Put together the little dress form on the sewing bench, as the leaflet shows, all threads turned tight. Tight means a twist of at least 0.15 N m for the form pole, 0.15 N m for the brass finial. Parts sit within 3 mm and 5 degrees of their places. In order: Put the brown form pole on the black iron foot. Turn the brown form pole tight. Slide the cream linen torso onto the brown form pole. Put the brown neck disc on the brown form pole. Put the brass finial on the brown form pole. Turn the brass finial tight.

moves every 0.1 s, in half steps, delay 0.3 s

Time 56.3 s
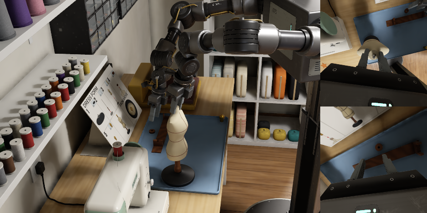C530 R482770693481598493537514592050e521661737 L507712610479597515561501579027e556620555

R498512504506490494500
hold
R500502500
hold
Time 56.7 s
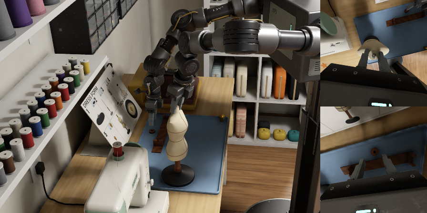C530 R480776695492600500522502598050e521667726 L507712610479597515561501579027e556620555

R500500500
hold
R497514502 L502504499500500500523
R495540503
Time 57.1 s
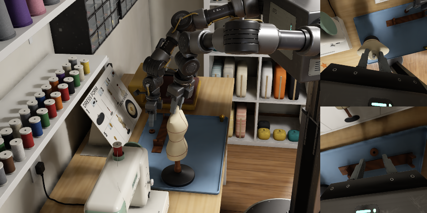C530 R480777695493600501520501598050e521668725 L507712610479597515561501579027e556620555

R496558505
R495562503
R496546500501500502500
R500522500 L500498500
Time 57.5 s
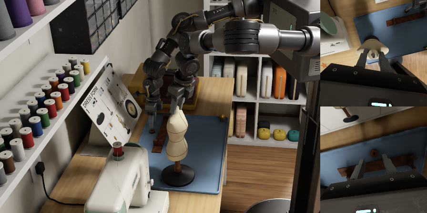C530 R479782696493600501520501598050e522673722 L507712610479597515561501579047e556620555

hold
hold
R500500500500500500460
R498500501500500500460
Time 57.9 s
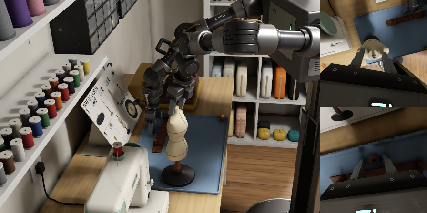C530 R479790696493600501520500598050e525679718 L507712610479597515561501579050e556620555

R500500500500500500460
R500500500500500500460
R502500499500500500471
hold
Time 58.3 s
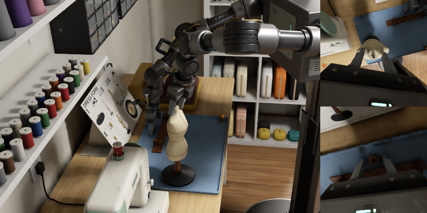C530 R478790696493600501520500598034e525679718 L507712610479597515561501579050e556620555

L500480500
L500448500e511460503
L502416496
R500498500 L506400487
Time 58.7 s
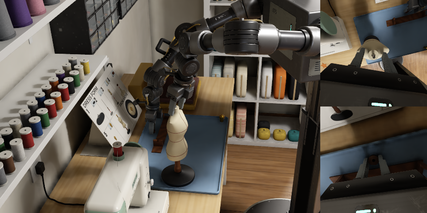C530 R479790696493600501520501598028e525679718 L507712610479597515561501579050e556620555

L513398471498500501500
L519410451494500506500
L526428428492498510500
L532444410491496512500
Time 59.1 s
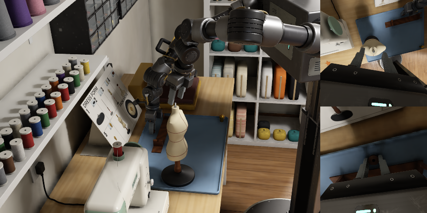C530 R478790696493600501520501598028e525679718 L507695608479597515561501579050e562607553

L536456398492496510500e569468429
L541470395e573480427
L544480396501500494500e571496424
L544488396509500488500e571512424
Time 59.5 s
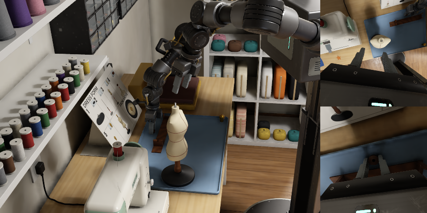C530 R478790696493600501520501598028e525679718 L512682596472596510560509580050e571600544

L540494408512500485500e560516437
L531498425509500488500
L520498452505502492500
L509498480
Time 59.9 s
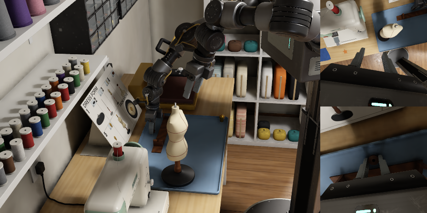C530 R479790696493600501520501598028e525679718 L521677575474596511559507580050e586599529

hold
hold
hold
R502472496
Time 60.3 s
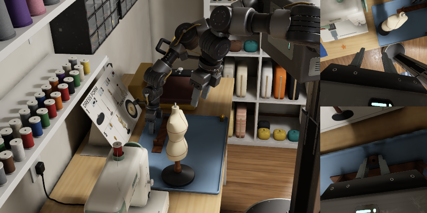C530 R479790696493600501520500598028e525679718 L526677563479597516560500580050e593601522

R505442490500498500500
R511414468500488500500
R523406446501474497500
R529400428501464497500
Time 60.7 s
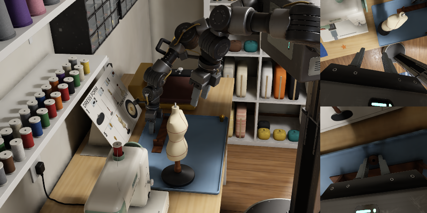C530 R479786696493600501520500598028e523674721 L525677564479597515560500580050e593601522

R531400417501460497500
R533404412501458497500e489422467
R534404411501458497500e492422456
R535406413501458497500e496426451
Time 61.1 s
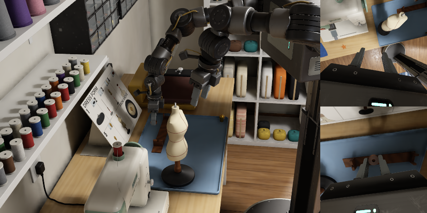C530 R482770687493600500505500600028e519662722 L525676564479597515560500580050e593601522

R533406412501458497500e501428448 Le500500500
R532406410499458498500
R533406412499458498500
R533406412500458500500
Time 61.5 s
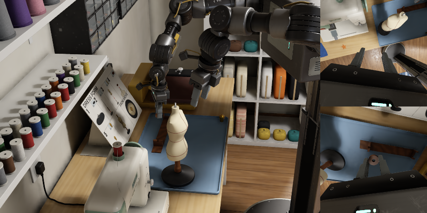C530 R490748667494600498472500596028e518643712 L525677564479597515560500580050e593601522

R534404411500458500500
R532406410500458500500
R530408411500458500500
R532408410500458500500
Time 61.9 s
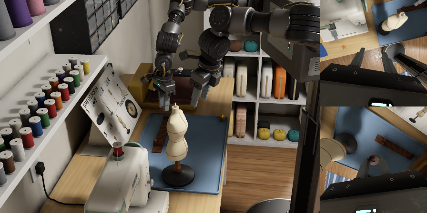C530 R496731651495600497448500586028e519633704 L525677564479597515560500580050e593601522

R532408410500458500500
R530416411498460501500
R528428415498464501500
R521460435498474501500
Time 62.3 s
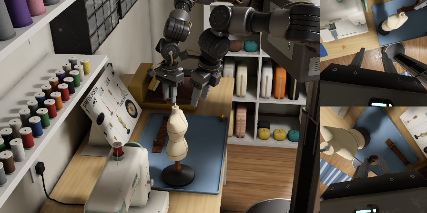C530 R503710631496600495423500564028e528617686 L525677564479597515560500580050e593601522

R513494459
R506510482
R501506494499500498500
hold
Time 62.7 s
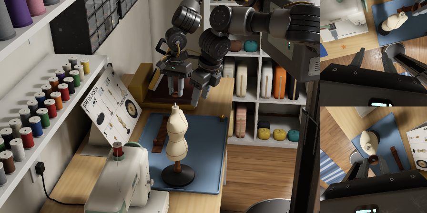C530 R509698615497600494411500545028e535612675 L526676563479597515560500580050e593601522

hold
R500500500
hold
hold
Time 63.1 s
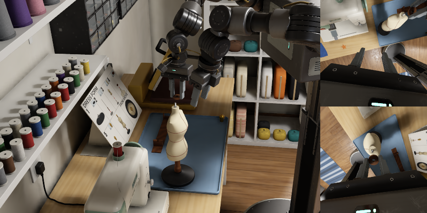C530 R509699614498600494411501545028e535613674 L525677564479597515560500580050e593601522

hold
hold
R495502489
R488502477
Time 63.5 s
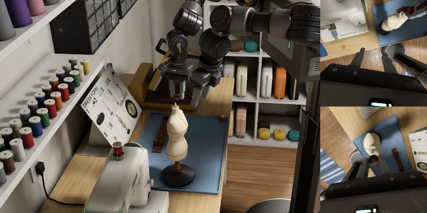C530 R509699614497600494411501545028e535613674 L526677564479597515560500580050e593601522

R489504474
R490506480
R495508491
R498508501
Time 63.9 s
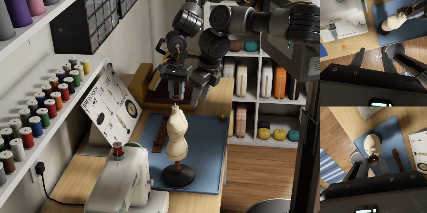C530 R507700611498600494411501545028e537615670 L525676564479597515560500580050e593601522

R501508506
R501510506
R502512503
R500516500
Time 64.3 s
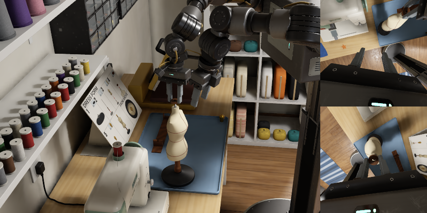C530 R507701609498600494411501545028e537616668 L525677563479597515560500580050e593601522

R499518498
R500520500
R500514500
R501508502
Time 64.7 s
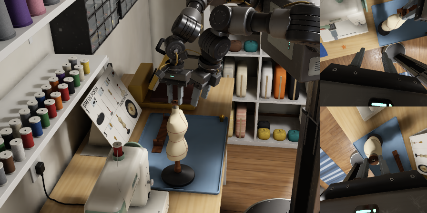C530 R507704610498600494411501545028e537618669 L525677564479597515560500580050e593601522

hold
R500500500
hold
hold
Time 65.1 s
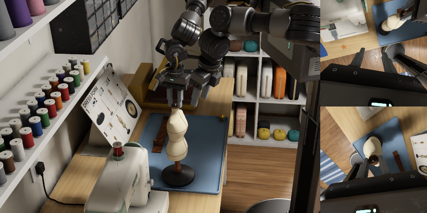C530 R507707610498600494411501545028e536620668 L525677564479597515560500580050e593601522

hold
R500500500500500500522
hold
hold
hold
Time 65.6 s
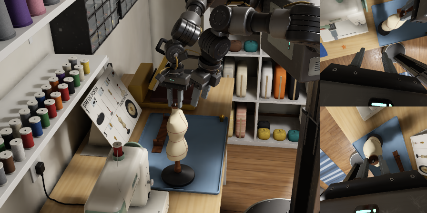C530 R507707610498600494411501545028e536620668 L525677564479597515560500580050e593601522

hold
hold
R501482502
R502454503
R506444513
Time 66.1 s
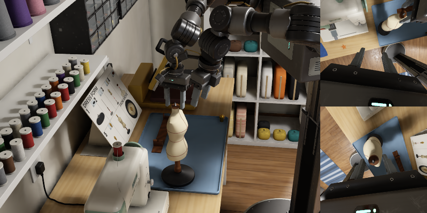C530 R507707609498600494411501545050e536620668 L525677564479597515560500580050e593601522

R515464528
R528494549500496500500e477470559
R538518573500492500500
R547538588503484501500
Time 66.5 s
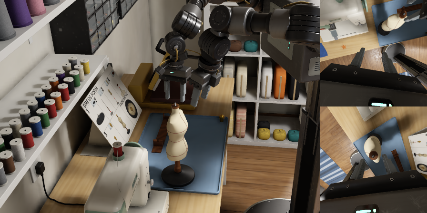C530 R508699612497600494411500545050e536613672 L526677563479597515560500580050e593601522

R552552597503476501500
R556560599504470500500
R556564599504468500500
R555566598504468500500
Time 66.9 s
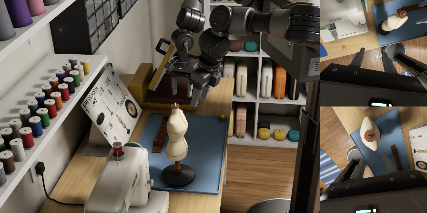C530 R517705628497600494406499535050e529611689 L525677564479597515560500580050e593601522

R552568597503470498500
R551568595503470498500
R551570595503468498500e483536548
R553572594503468501500e483544545
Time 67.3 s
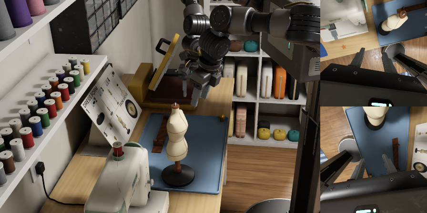C530 R526717646497600496401498516050e524614699 L525677564479597515560500580050e593601522

R555574593503470501500
R554574591502470499500e484582559
R551574591503470498500e486590569
R550576593503468498500e492606578
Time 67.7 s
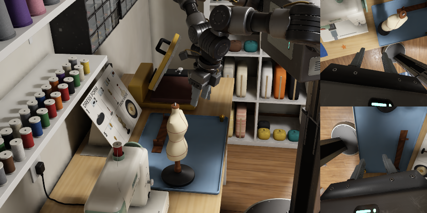C530 R537731665498600497400498494050e520622710 L525676564479597515560500580050e593601522

R551574591502468499500e505610584
R553576590502470499500e516616591
R553578590503470501500e527616598
R553580590503470501500e540610600
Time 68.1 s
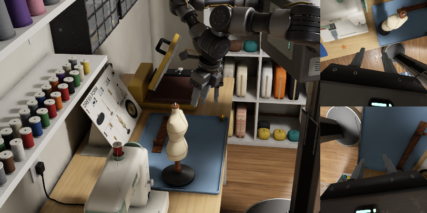C530 R548749686500600499405499469050e518646728 L525677564479597515560500580050e593601522

R549578587500468500500e557596608
R544574579500470500500e563582607
R535560565500476500500e561560587
R527544544500484500500
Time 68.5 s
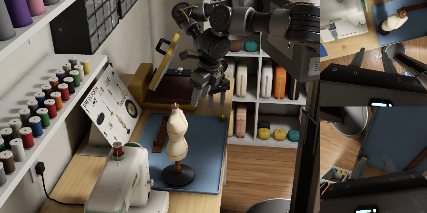C530 R558763702500600500412500452050e523663743 L525677564479597515560500580050e593601522

R516526526500490500500
R506512510500494500500
hold
hold
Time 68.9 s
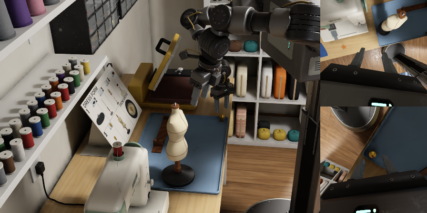C530 R564774714500600500421500439050e534676761 L525676564479597515560500580050e593601522

hold
hold
R500526500
R499554498
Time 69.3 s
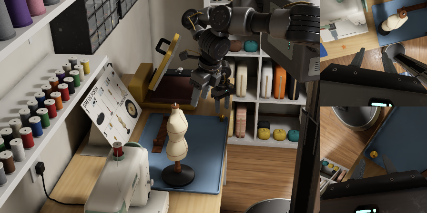C530 R565775715500600500422500438050e535677764 L525677564479597515560500580050e593601522

R499564498
R499556498
R501534502
R501512502
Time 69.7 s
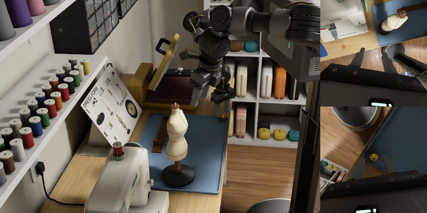C530 R564782715500600500422500438050e537681764 L525677564479597515560500580050e593601522

R500500500
R500500500500500500460
R500500500500500500460
R500500500500500500460
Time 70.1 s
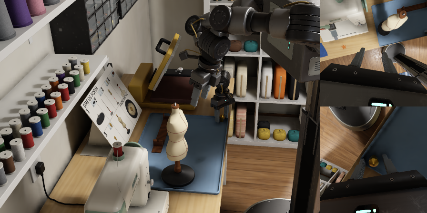C530 R564788715500600500422500438050e540685764 L525676564479597515560500580050e593601522

hold
R500498500500500500465
hold
hold
hold
